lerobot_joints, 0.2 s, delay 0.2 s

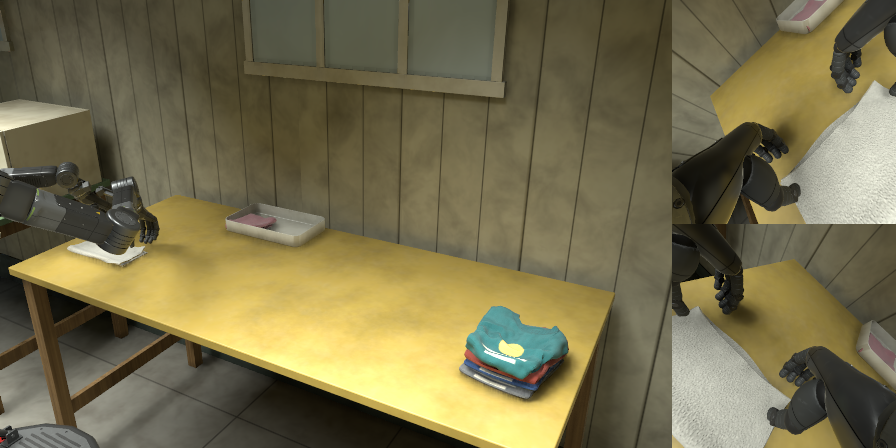R joints 54 21 -61 78 43 -70 36, 548 -62 41, -20 5 -98, 95 25 -18, 47, tips 15 16 125, 21 78 125, 4 78 125, -12 78 122, -28 80 109. L joints 58 29 -68 79 52 -64 35, 555 121 40, -20 -5 -98, -95 24 19, 46, tips 15 -16 124, 21 -77 125, 4 -78 126, -13 -78 122, -28 -80 109. Torso joints 336. Base. Camera -735 -1627 905, 78 48 -39, 52 -85 -2
{"right_j1.pos": 54.0, "right_j2.pos": 20.5, "right_j3.pos": -60.9, "right_j4.pos": 77.9, "right_j5.pos": 42.9, "right_j6.pos": -69.9, "right_j7.pos": 35.8, "right_grip.pos": 49, "right_thumb_x.pos": 15.3, "right_thumb_y.pos": 16.1, "right_thumb_z.pos": 124.7, "right_index_x.pos": 20.8, "right_index_y.pos": 77.6, "right_index_z.pos": 125.4, "right_middle_x.pos": 4.3, "right_middle_y.pos": 77.9, "right_middle_z.pos": 125.1, "right_ring_x.pos": -12.3, "right_ring_y.pos": 78.1, "right_ring_z.pos": 122.0, "right_little_x.pos": -27.7, "right_little_y.pos": 79.7, "right_little_z.pos": 109.3, "left_j1.pos": 58.5, "left_j2.pos": 29.4, "left_j3.pos": -68.1, "left_j4.pos": 78.7, "left_j5.pos": 52.0, "left_j6.pos": -63.6, "left_j7.pos": 34.5, "left_grip.pos": 48, "left_thumb_x.pos": 15.1, "left_thumb_y.pos": -16.2, "left_thumb_z.pos": 124.3, "left_index_x.pos": 20.9, "left_index_y.pos": -77.3, "left_index_z.pos": 125.4, "left_middle_x.pos": 4.2, "left_middle_y.pos": -77.7, "left_middle_z.pos": 125.6, "left_ring_x.pos": -12.8, "left_ring_y.pos": -77.8, "left_ring_z.pos": 121.5, "left_little_x.pos": -27.7, "left_little_y.pos": -79.7, "left_little_z.pos": 109.2, "t1.pos": 336.3, "forward.pos": 0.0, "left.pos": 0.0, "turn_left.pos": 0.0}

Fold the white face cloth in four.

{"right_j1.pos": 54.8, "right_j2.pos": 22.9, "right_j3.pos": -61.9, "right_j4.pos": 82.0, "right_j5.pos": 42.4, "right_j6.pos": -68.3, "right_j7.pos": 35.4, "right_grip.pos": 49, "right_thumb_x.pos": 15.2, "right_thumb_y.pos": 16.2, "right_thumb_z.pos": 124.8, "right_index_x.pos": 20.8, "right_index_y.pos": 78.1, "right_index_z.pos": 124.8, "right_middle_x.pos": 4.0, "right_middle_y.pos": 78.0, "right_middle_z.pos": 124.8, "right_ring_x.pos": -12.2, "right_ring_y.pos": 78.1, "right_ring_z.pos": 121.9, "right_little_x.pos": -27.4, "right_little_y.pos": 80.2, "right_little_z.pos": 109.6, "left_j1.pos": 58.8, "left_j2.pos": 31.7, "left_j3.pos": -67.7, "left_j4.pos": 82.4, "left_j5.pos": 51.1, "left_j6.pos": -61.5, "left_j7.pos": 32.1, "left_grip.pos": 49, "left_thumb_x.pos": 15.1, "left_thumb_y.pos": -16.4, "left_thumb_z.pos": 124.8, "left_index_x.pos": 20.8, "left_index_y.pos": -77.4, "left_index_z.pos": 125.4, "left_middle_x.pos": 3.5, "left_middle_y.pos": -78.3, "left_middle_z.pos": 124.8, "left_ring_x.pos": -13.3, "left_ring_y.pos": -77.1, "left_ring_z.pos": 121.6, "left_little_x.pos": -27.6, "left_little_y.pos": -79.7, "left_little_z.pos": 109.0, "t1.pos": 336.3, "forward.pos": -0.1, "left.pos": 0.0, "turn_left.pos": 0.0}
